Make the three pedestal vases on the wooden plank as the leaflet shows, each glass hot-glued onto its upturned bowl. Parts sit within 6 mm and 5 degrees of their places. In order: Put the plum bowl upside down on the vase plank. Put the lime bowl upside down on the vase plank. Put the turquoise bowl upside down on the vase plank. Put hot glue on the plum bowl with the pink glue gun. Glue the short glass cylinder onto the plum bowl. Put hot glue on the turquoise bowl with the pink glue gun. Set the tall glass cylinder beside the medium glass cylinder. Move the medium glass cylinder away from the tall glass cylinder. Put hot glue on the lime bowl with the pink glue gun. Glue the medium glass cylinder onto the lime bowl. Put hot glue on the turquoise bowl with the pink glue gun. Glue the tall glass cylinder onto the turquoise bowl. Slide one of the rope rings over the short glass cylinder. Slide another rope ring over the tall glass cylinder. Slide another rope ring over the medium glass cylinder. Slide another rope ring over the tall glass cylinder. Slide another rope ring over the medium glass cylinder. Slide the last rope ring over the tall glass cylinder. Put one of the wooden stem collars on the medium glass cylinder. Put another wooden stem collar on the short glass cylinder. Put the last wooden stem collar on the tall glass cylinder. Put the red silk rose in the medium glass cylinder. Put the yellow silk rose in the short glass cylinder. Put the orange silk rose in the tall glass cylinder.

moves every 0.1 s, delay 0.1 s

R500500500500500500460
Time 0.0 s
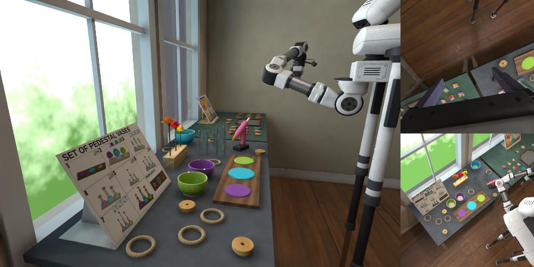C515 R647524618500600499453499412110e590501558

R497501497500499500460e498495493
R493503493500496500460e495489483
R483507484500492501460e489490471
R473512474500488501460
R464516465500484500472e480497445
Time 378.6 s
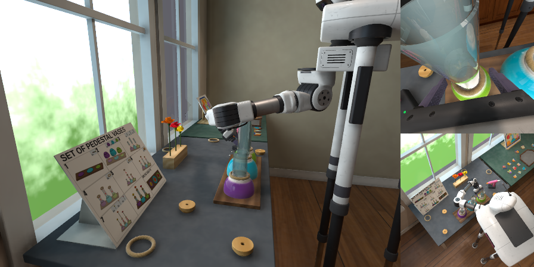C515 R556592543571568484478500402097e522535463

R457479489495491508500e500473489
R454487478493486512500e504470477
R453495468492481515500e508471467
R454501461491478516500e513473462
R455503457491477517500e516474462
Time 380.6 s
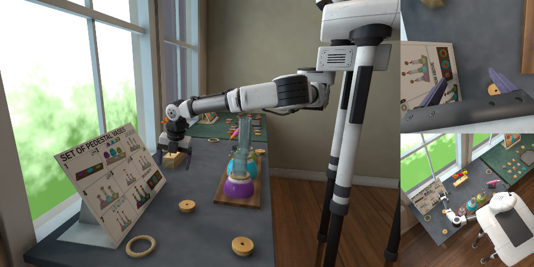C515 R471587462486596523599516493097e559511409

R474501445513474508500e522517486
R474501445514474508500
R474500444515475508500
R477503445516476507500
R482507445517477507500e512531496
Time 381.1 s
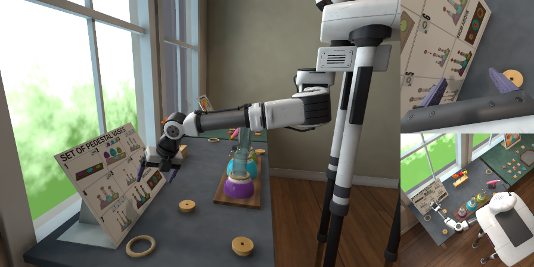C515 R458587433460586531587525544097e570522403

R488513446518477507500e514533497
R494519447519478507500e515535498
R499523450519480506500e512539501
R500521455518483505500e508535505
R501518465515487504500
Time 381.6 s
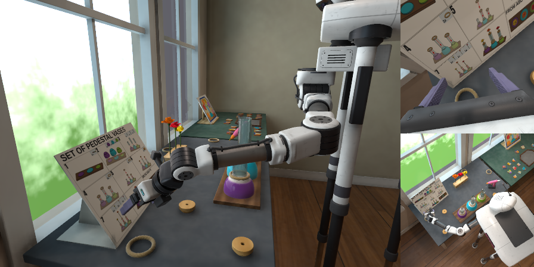C515 R453595405437569536559512580097e577539402

R501512477510491503500
R501506488505495502500
R500502495
hold
R500500501500500500500
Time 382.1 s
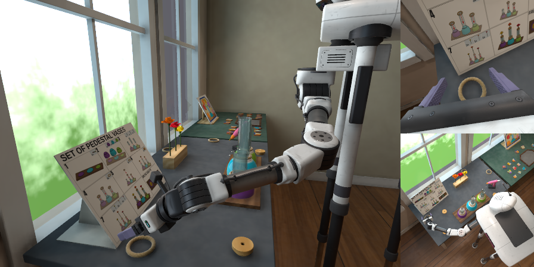C515 R453600394429560537547500589097e578548404

hold
R500500500
hold
hold
hold
R501504499500500500508
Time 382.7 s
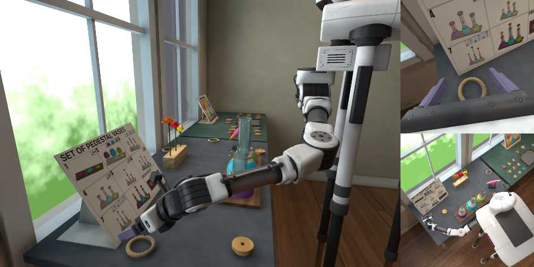C515 R453600394429560537547500589097e578548404

R503508498
R504516498
R504522497
R503527498
R502526499
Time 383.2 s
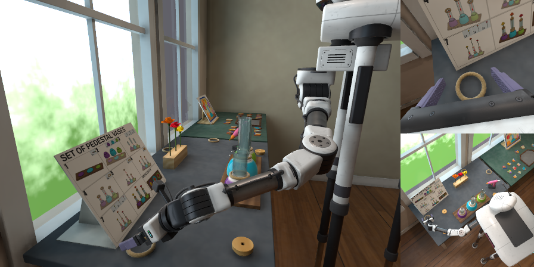C515 R455608393429560537547500588105e578552405

R501520499
R500512499
R499505500
hold
hold
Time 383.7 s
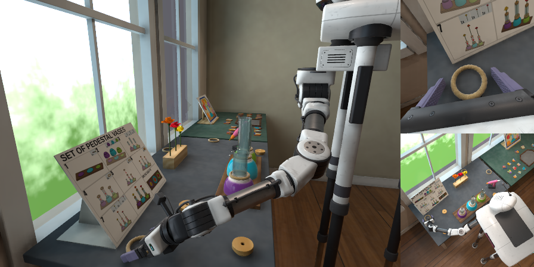C515 R455615393429560537547500588105e576557408

R500501500500500500460
R500501500500500500460
R500501500500499500460
hold
R500501500499500500460
R499501500500500500460
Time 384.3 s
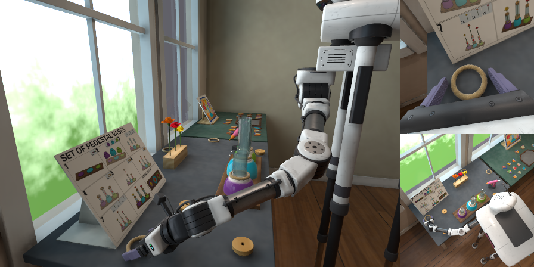C515 R455615393429560537546500589086e576557408

R499501500500500500490
R499501499500500500490
R499498500500500500490
R500494500
R501484501499501500500e504489492
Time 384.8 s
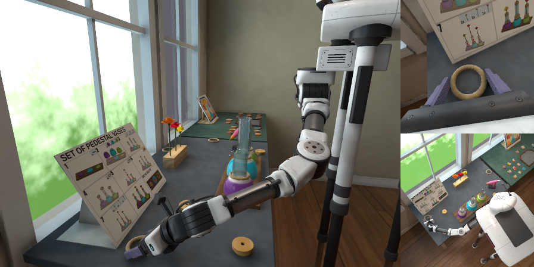C515 R455615393429560537547500589080e576556408

R503472504499504500500e506483490
R507461510500510499500e505479490
R511453518500516499500e502476490
R517448525499522498500
R523449533498527498500
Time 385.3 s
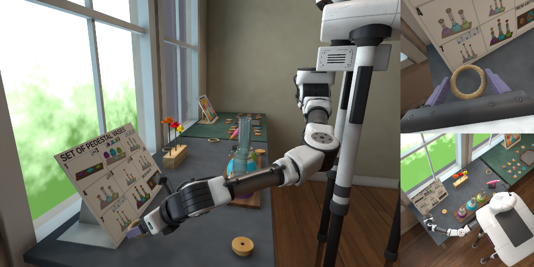C515 R458599397435561545557500582080e579548404

R529454539498531498500
R534461545499532498500e499478495
R538466548499532498500e503482496
R541470550498531499500e504483495
R542472551498531499500e503486497
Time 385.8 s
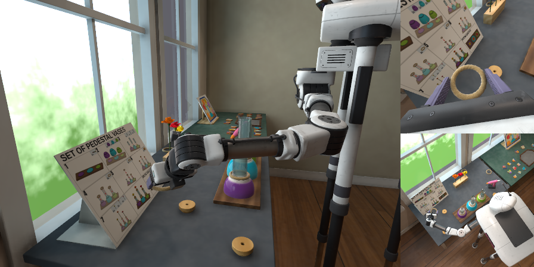C515 R473577417467565569590500543080e580536400

R543473551498531499500e499487498
R542473550498532499500e498485499
R542473549498532499500e495484500
R542472549498532499500e491484502
R542471548498531500500e490486503
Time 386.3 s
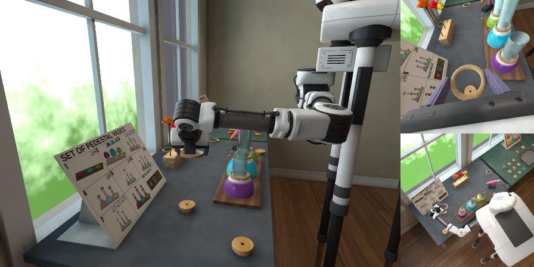C515 R494563443507568573599500490080e580528399

R542472546498531500500e488485504
R542472545498531501500e485484505
R542470545498531501500e481484508
R542470545499531501500e478485510
R541471544499531501500e473483514
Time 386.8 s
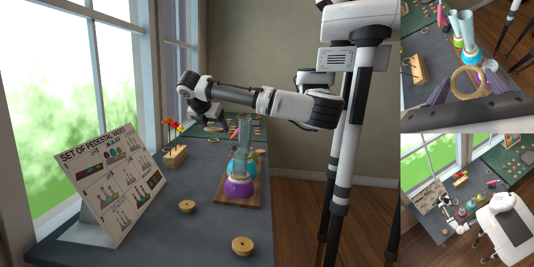C515 R515548467542572556580500440080e574520401

R540472543499531501500e470483517
R540477543499531501500e467484521
R539484543499531501500e465484524
R537496541500529501500e469477525
R533506536500526501500e472481525
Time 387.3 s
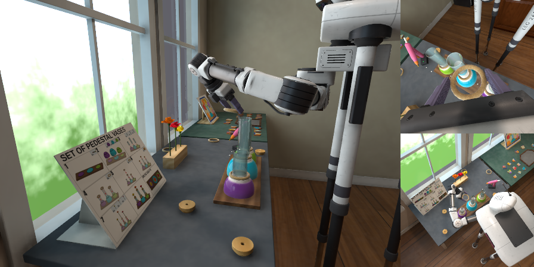C515 R536535489563574524536499407080e559511410

R526510528500520501500e476492522
R517509519500514501500
R508506510500507501500
R503503504
R501501501501500500500
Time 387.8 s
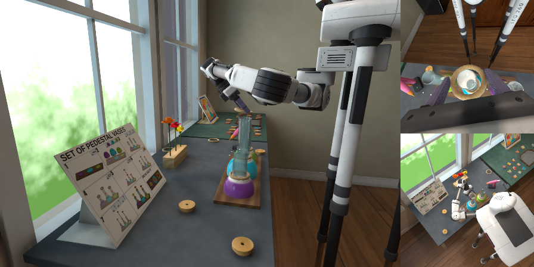C515 R548539502566576502504499400080e548507420

hold
hold
hold
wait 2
R502502501500500500505
R504505502
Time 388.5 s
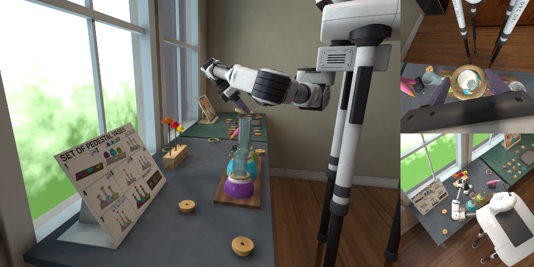C515 R548539502565576503504500400080e548507420

R506508503
R507509503500500499500
R504509502500500498500
R500508501500500497500
R497507500500500496500
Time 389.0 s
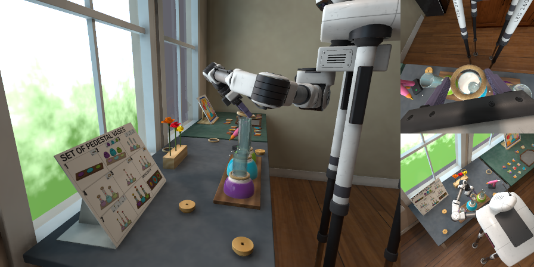C515 R551543504567574503504500400080e547509419

R497506500500500496500
R497506500500500495500
R497507500500500495500
R498509500500500493500
R499513500501500492500
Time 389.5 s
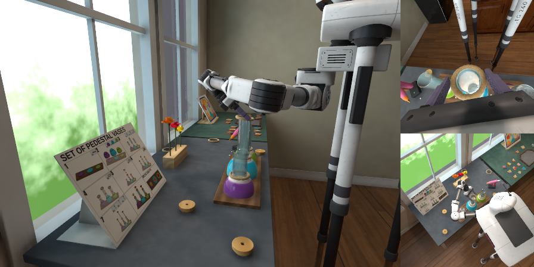C515 R549547504573568503504500400080e545514421

R499523500501500493500
R500533500500500495500
R500543500e499523502
R499549500e500524502
R499551500e500514501
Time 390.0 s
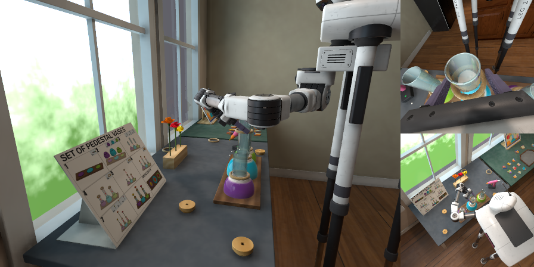C515 R549563504580560503504500400080e544524421

R499551500e498507503
R499544500e498507503
R498534500
R498522500
R498513500
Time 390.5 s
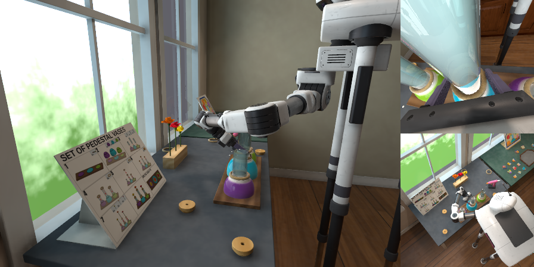C515 R550584504580560503504500400080e544531423

hold
R499502500500500500500
R499501500
hold
R499501500500500500517
hold
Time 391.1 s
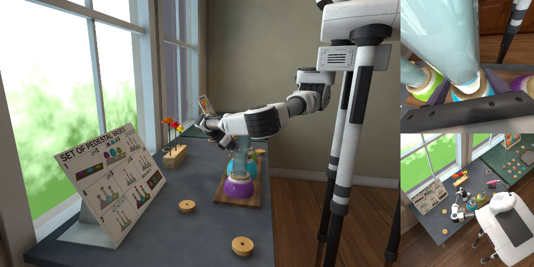C515 R549587504580560503504500400080e544533423

hold
hold
R500498500
R496495500
R489491500
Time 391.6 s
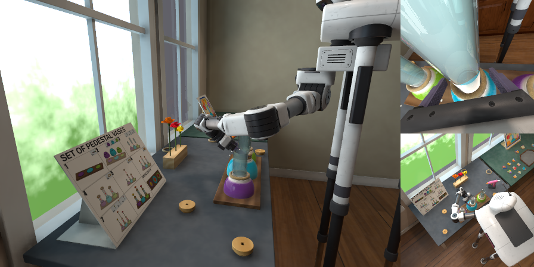C515 R549587504580560503504500400097e544533423

R480484500
R474477500500502501500e489482510
R475473503500507503500e483468517
R480473507500512504500
R489477510500515505500e482462525
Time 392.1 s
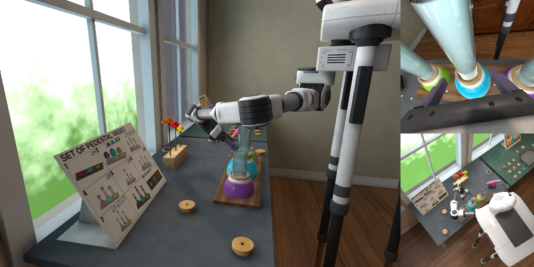C515 R538576504578562498497500400097e539525427

R497482511501516506500e485461525
R501488509500513505500e490472519
R501493507500508503500
R500498503500504501500
hold
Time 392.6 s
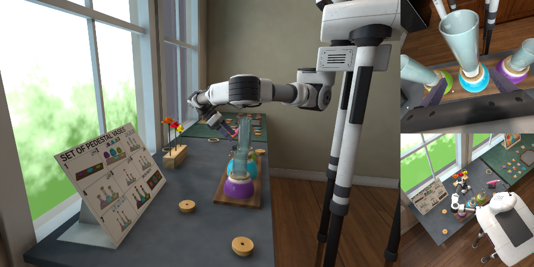C515 R536569509571568482476500403097e532511438

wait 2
R500500500
B500499500
B503495500
B509486500
B516477500
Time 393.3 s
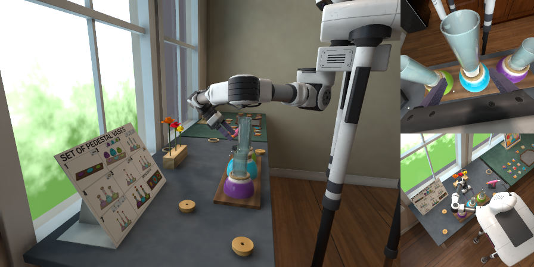C515 R536569510571568482476500403097e532511439

B522469500
B525465500
B525464500
B523466500
B520471500
